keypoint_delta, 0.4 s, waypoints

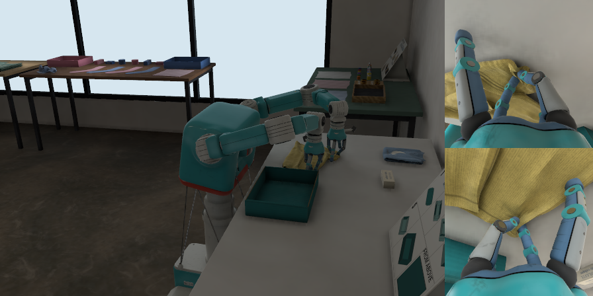R 353 765 1729, 0 100 -1, 86 -1 -52, 0, tips 0 -8 125, 85 0 117, 0 5 127, -85 0 117. L 484 767 1891, 0 100 0, 90 0 -44, 0, tips 0 6 124, 86 0 117, 0 -7 123, -83 0 119. Base. Camera 781, -1 35 94, 100 4 0

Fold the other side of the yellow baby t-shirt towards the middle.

R499497500499500501499501501t500526481i493500504m500461470r509500505 L499489501503500499495500503t500476482i494500504m500531474r498500499 B500500500
